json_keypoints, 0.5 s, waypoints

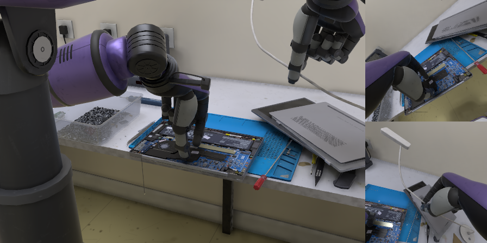R 626 -287 237, 2 30 -95, 98 -21 -5, 0, tips 23 71 217, 30 92 219, 11 79 110, -18 75 98, -39 73 89. L 511 -49 43, 0 0 -100, -100 1 0, 26, tips 26 -45 218, 27 -118 219, 10 -76 130, -17 -70 115, -37 -68 104. Camera -357 -435 577, 81 38 -44, 41 -91 -3
{"right": {"points": [623.7, -322.3, 351.6, 616.0, -284.5, 237.5, 635.5, -288.7, 236.5], "thumb": [23.3, 71.2, 217.2], "index": [29.7, 92.4, 219.1], "middle": [11.4, 78.6, 109.9], "ring": [-17.9, 74.6, 98.1], "little": [-38.7, 73.3, 89.2]}, "left": {"points": [510.8, -48.8, 163.1, 488.2, -48.7, 43.0, 534.1, -49.1, 43.1], "thumb": [26.4, -45.1, 217.8], "index": [27.4, -118.4, 219.5], "middle": [9.7, -76.2, 130.3], "ring": [-17.3, -70.3, 115.2], "little": [-37.2, -68.5, 104.1]}}

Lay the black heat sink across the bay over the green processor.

{"right": {"points": [623.8, -322.5, 351.6, 616.0, -284.8, 237.5, 635.6, -288.9, 236.6], "thumb": [23.4, 81.0, 214.3], "index": [31.0, 82.9, 215.9], "middle": [11.4, 78.5, 109.9], "ring": [-18.4, 75.2, 97.4], "little": [-37.4, 72.5, 89.7]}, "left": {"points": [511.7, -47.2, 161.1, 493.9, -46.8, 41.0, 530.1, -47.0, 41.1], "thumb": [26.4, -48.9, 216.8], "index": [30.2, -114.7, 218.7], "middle": [6.5, -76.2, 129.3], "ring": [-17.6, -70.7, 114.3], "little": [-37.2, -68.5, 103.1]}}
